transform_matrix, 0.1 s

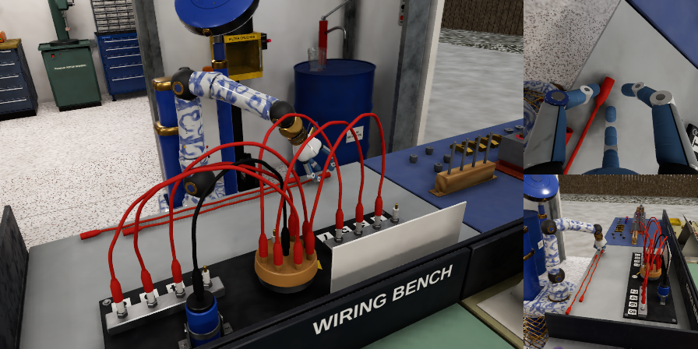R 308 341 33, 3 55 -84, 100 4 6, 37, tips 0 -27 146, 23 13 147, -23 13 146. Base. Camera 1258 -283 592, -82 36 -45, 42 91 -4
matrix: -0.061 0.998 0.026 0.308 0.837 0.037 0.546 0.341 0.544 0.055 -0.837 0.033; gripper: 0.037; thumb: 0.000 -0.027 0.146; index: 0.023 0.013 0.147; middle: -0.023 0.013 0.146
base: 0.000 0.000 0.000

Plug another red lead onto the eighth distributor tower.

matrix: -0.063 0.998 0.026 0.307 0.836 0.038 0.548 0.344 0.545 0.056 -0.836 0.023; index: 0.023 0.014 0.147
